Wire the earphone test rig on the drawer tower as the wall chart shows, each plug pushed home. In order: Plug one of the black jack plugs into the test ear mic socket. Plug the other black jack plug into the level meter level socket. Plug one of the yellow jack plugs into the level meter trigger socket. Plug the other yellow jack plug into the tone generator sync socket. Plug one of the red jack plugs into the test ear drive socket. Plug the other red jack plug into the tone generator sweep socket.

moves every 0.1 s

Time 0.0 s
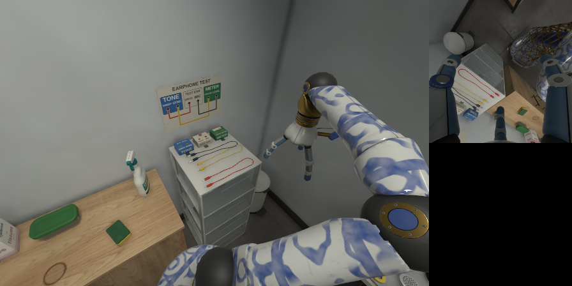C540 R564605360500600500432500427142t500418647i571541647m429541647e561556280 E452540

hold
B500497496
B502489487
B503479473
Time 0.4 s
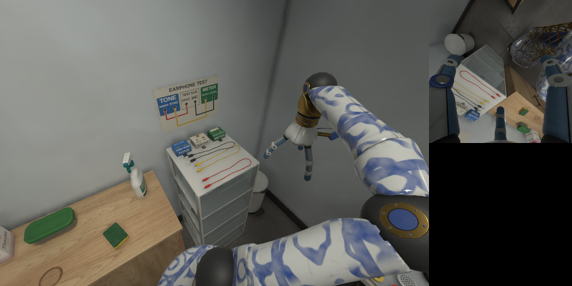C539 R564605360500600500432501427142t500418647i571541647m429541647e561556281 E453540

B504469460
B505460449
B506454441
B506450436
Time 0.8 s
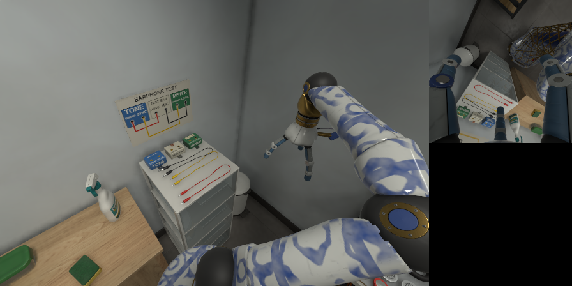C540 R564605360500600500432500427142t500418647i571541647m429541647e560556279 E452540

B505449435
B505449435
B505452439
B505459447
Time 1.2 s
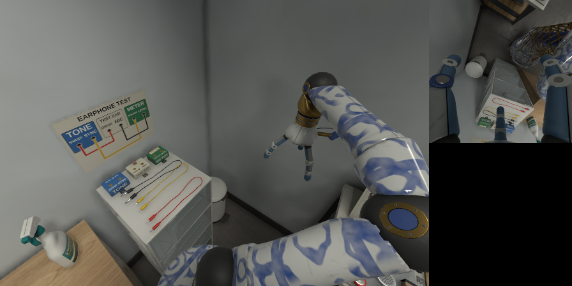C540 R564605360500600500432500427142t500418647i571541647m429541647e560556279 E452540

B505467458
B504476470
B502487484
hold
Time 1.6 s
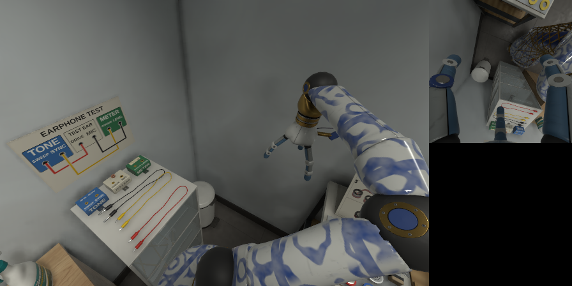C540 R564605360500600500432500427142t500418647i571541647m429541647e561556280 E452540

hold
hold
hold
hold
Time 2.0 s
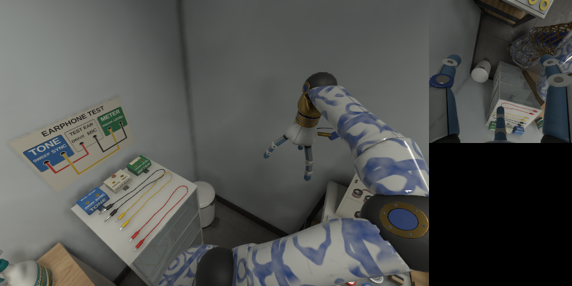C540 R564605360500600500432500427142t500418647i571541647m429541647e561556280 E452540

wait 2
E502500
E518504
E548510
E582517
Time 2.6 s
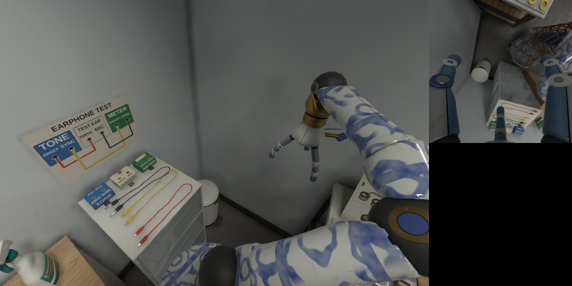C540 R572605356500600500427500431142t500418647i571541647m429541647e564556276 E456541

E608522
E617524
E607522
E578516
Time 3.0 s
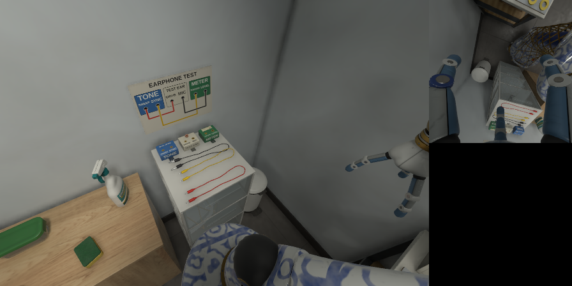C546 R619603312500600500405500470142t500418647i571541647m429541647e577554244 E482546

hold
hold
hold
hold
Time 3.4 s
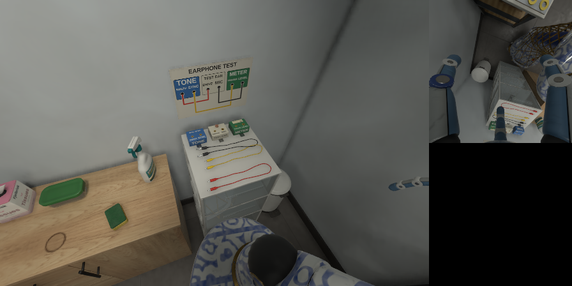C547 R629603294500600500401500485142t500418647i571541647m429541647e577554233 E491548

hold
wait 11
R494500504500503500500t500505500i495497500m505497500
R487501509501508500500t500511500i491495500m509495500
R479502515502513501500t500511500i490494500m510494500
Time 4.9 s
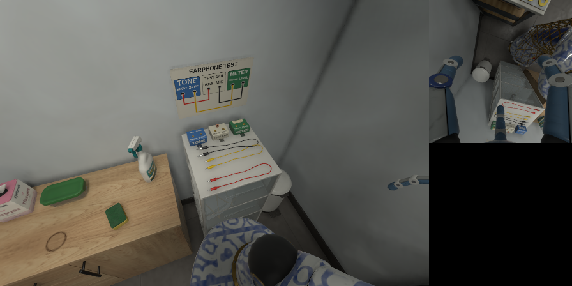C547 R628603294500600500401500488140t500421647i568539647m432539647e576552233 E491548

R473503520503517501500t500509499i491495499m509495499
R469503522503518501500t500507500i491495500m509495500
R468503522503519502500t500505500i490495500m510495500
R468504523503519502500t500506500i490494500m510494500
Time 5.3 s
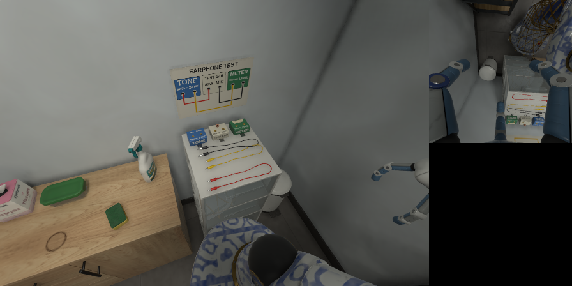C548 R615604304500600504401499515111t500434647i554531647m446531647e569547234 E491548

R468504523503519502500t500507500i490494500m510494500
R468504522503519502500t500508500i490494500m510494500
R469504522503518503500t500508500i490494499m510494499
R469505522503518503500t500508500i490494495m510494495
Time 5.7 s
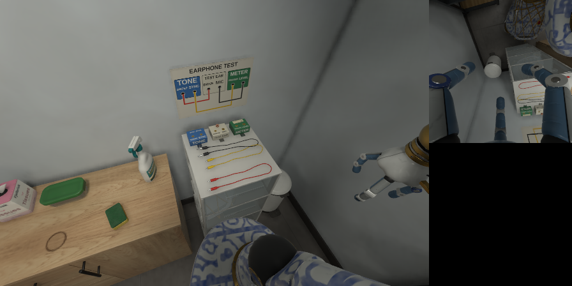C547 R601606313499600508409496542086t500444647i542524647m458524647e562541238 E491548

R469505523503519503500t500508500i490494491m510494491
R468505522503519503500t500509500i489494487m511494487
R469505522502518504500t500510497i490494491m510494491
R469505522502518504500t500512492i490494495m510494495
